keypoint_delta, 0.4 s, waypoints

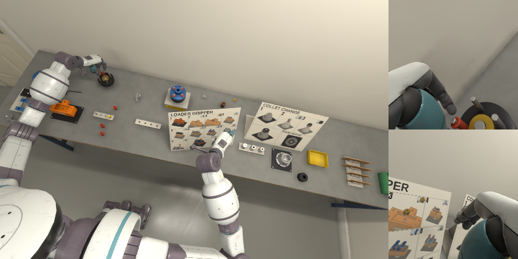R 253 923 291, 23 94 26, 63 -35 69, 119, tips 21 -14 152, 30 130 154, 6 130 155. L -515 1079 811, 4 99 10, -55 11 -83, 14, tips 21 -34 154, 23 -83 155, 9 -54 93. Base. Camera 1169, 10 93 35, 99 -11 0

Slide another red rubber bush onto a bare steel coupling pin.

R500500500t500500500i500500500m500500500 L500448500502500503497501496t500500500i500500500m500501500 B500500500
